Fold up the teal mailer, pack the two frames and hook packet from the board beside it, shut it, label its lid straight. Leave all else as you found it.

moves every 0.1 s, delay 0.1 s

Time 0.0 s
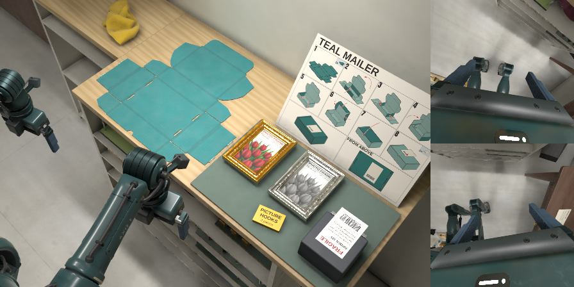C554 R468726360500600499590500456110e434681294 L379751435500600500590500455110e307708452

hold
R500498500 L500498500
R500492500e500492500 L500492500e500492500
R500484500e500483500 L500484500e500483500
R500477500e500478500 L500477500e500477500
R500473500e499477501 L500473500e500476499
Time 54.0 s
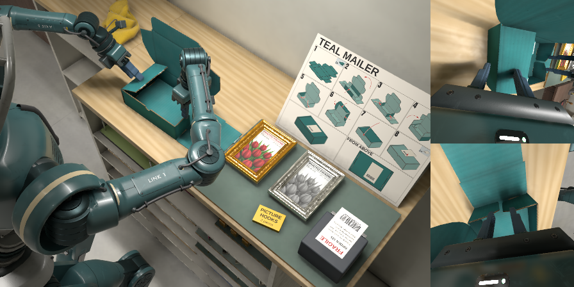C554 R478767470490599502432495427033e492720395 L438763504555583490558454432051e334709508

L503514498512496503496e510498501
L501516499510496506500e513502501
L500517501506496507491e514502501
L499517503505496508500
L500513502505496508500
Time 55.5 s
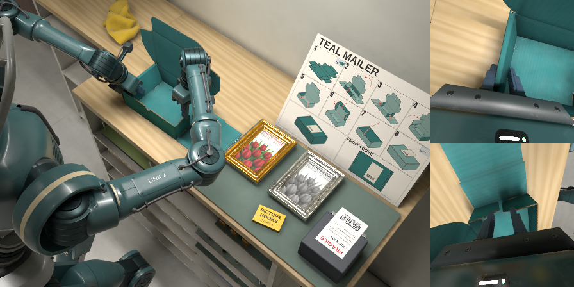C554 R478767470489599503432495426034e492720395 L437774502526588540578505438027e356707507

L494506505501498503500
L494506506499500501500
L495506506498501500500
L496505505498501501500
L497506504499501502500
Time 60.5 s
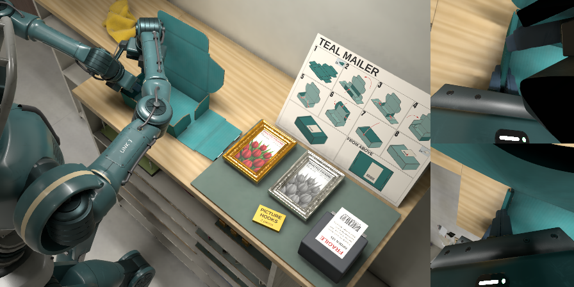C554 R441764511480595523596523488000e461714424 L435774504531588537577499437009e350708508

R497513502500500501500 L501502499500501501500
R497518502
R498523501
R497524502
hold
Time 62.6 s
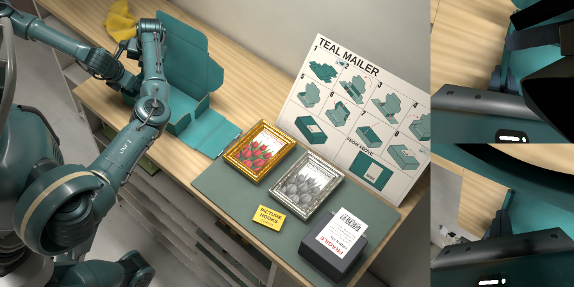C554 R441764511478595524596525489000e460715424 L435774505531588537578499437010e350708508

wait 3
R499519501 L500502501500500501509
R498520501
hold
R499521501 L501502500
hold
L501502500499500500509
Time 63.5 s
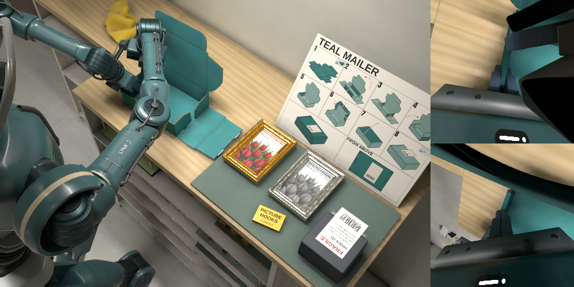C554 R441764512478594525596525489000e460715424 L435774505530588537578500437010e350708508

hold
hold
R499505499499500498500 L501502500500500501492
R501491495500501497500
R510485485500507499500 L500502501
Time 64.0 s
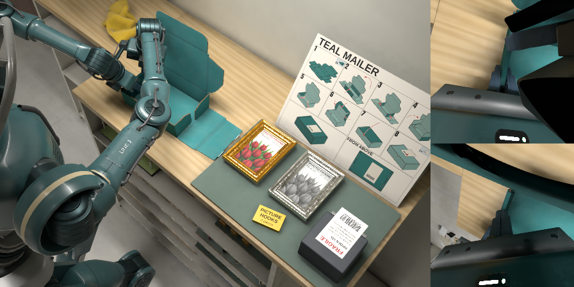C554 R441764511479595524597524489000e460715424 L435774504530588537578500437009e350708508

R523486473499514502500e542502474 L499502502
R530493468498517504500e543503470 L493502504
R531496466497517504500 L486502506
R533497464496515501500 L484502507
R537499461494513499500 L487502506
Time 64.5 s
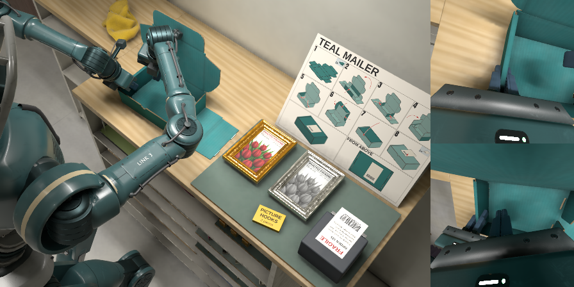C554 R454759496482595526590526465000e479716411 L432774506530588537578500437009e347707508

R539501460493512499500 L491502505
R538502460494511499500 L493502503
R537504461494511498500e523497467
R538507462494510498500
R538512464493504498500
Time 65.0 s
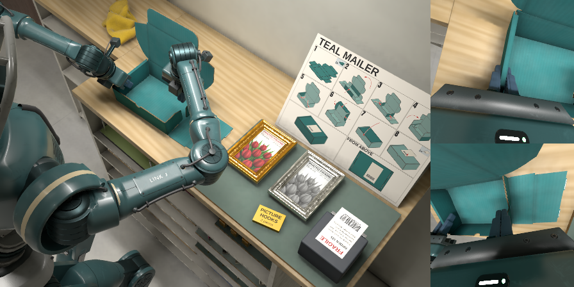C554 R475760475491598519580519443000e494717394 L428774507530588537578500437009e343707508

R538519465493498498500
R538523466493495497500
R538525467493495497500
R536525469493495497500
R532522473494495497500
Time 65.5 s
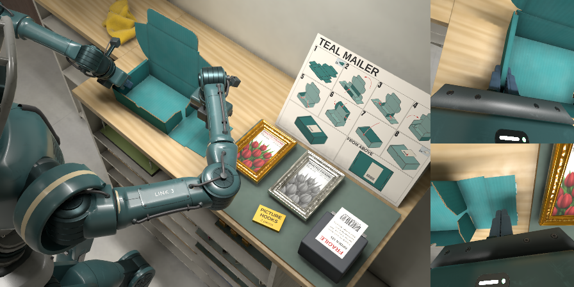C554 R495771457495600506583508445000e500719379 L428774507530588537578500437009e343707508

R521514482
R510506492498499499500
hold
hold
hold
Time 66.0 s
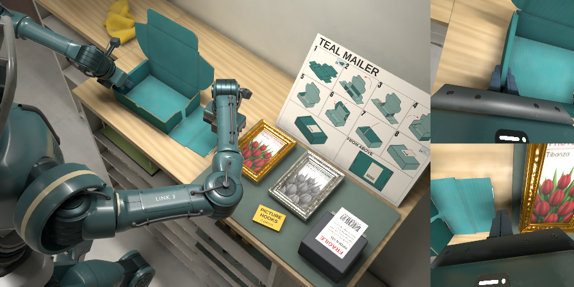C554 R503776450497600501585503448000e501720374 L428774507530588537578500437009e343707508

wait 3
R500499500
hold
R500500500
hold
hold
R498510498501501500500
R497518497e500505495
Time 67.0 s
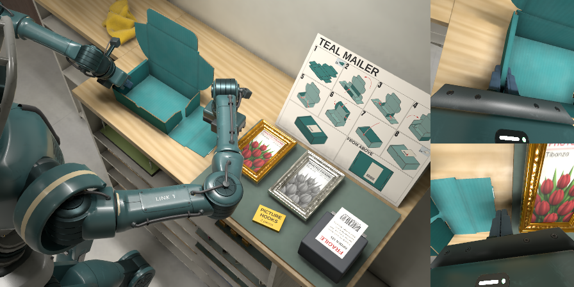C554 R503775450497600501585503448000e501720374 L428774507530588537578500437009e343707508

R498518498
R499512501
R496506503
R493502506501501500500
R493498506508500497500
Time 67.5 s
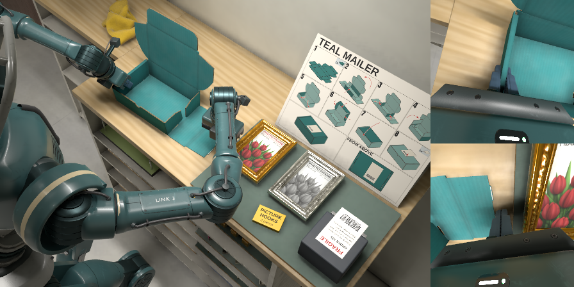C554 R502781449498600502585503447001e501722373 L428774507530588537578500437009e343707508

R495494504514499495500
R496487504518499497500
R495482505519500501500
R492478507516501508500
R489477508512501514500
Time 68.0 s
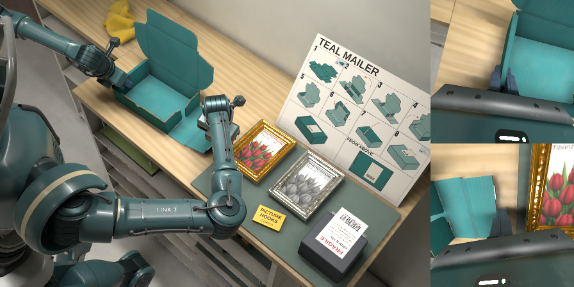C554 R500777451502597525585511448000e503723362 L428774508530588537578500437009e342707508

R488481509508501514500
R489487509505500512500
R490492508504500510500
R491494507503500508500
R493496505502499506500
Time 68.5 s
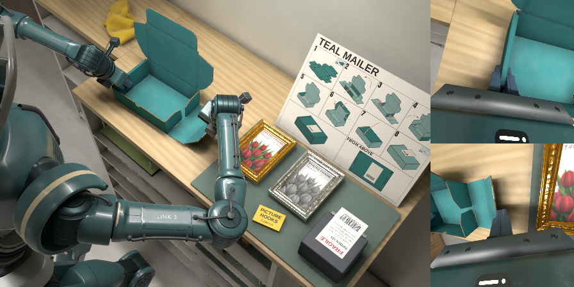C554 R496768455484591538578535449000e503723359 L428774508530588538578500437009e342707508

R495497503502499504500
hold
hold
hold
R489521509501499507500e497509507
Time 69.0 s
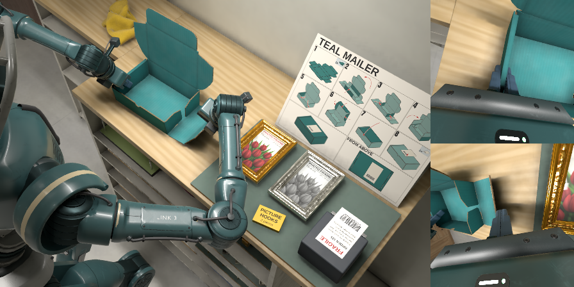C554 R494766456479589540576541450000e503724359 L428774508530588537578500437009e342707508

R480537516502499513500
R480522516501500510500
R483495512501500504515
R481487513499499501500
R480481515500499500533
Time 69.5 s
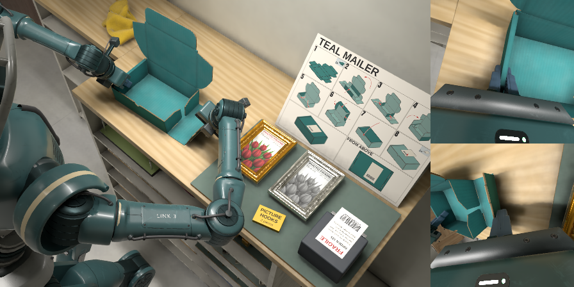C554 R489773460469585542571550450002e501728362 L427774508529588538578501438009e342707508

R483483515500500498500 L503502498499501499500
R483488515501500498534
R483493516502500498500
R485497514502500497500
R489499510
